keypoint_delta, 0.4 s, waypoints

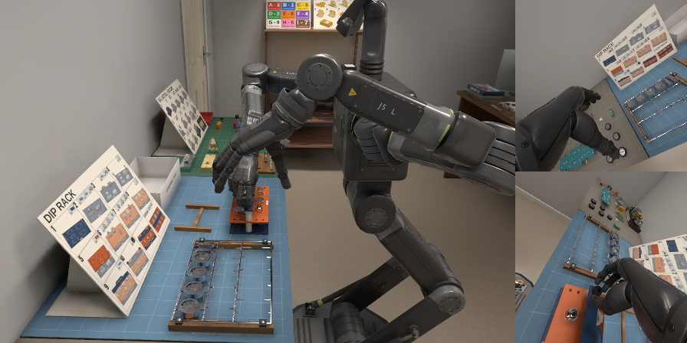R -27 578 1045, 0 100 1, -28 0 -96, 18, tips 18 29 125, 25 65 125, 2 58 125, -10 42 62, -21 41 56. L -7 317 648, 0 100 0, 100 0 -4, 96, tips 15 12 123, 21 -106 124, 4 -106 125, -13 -107 122, -28 -104 102. Base. Camera 687, 0 42 91, 100 0 0

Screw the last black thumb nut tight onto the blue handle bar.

R500500500496500490502500510t493509499i504489499m509502499r500500500l501500499 L500500500 B500500500
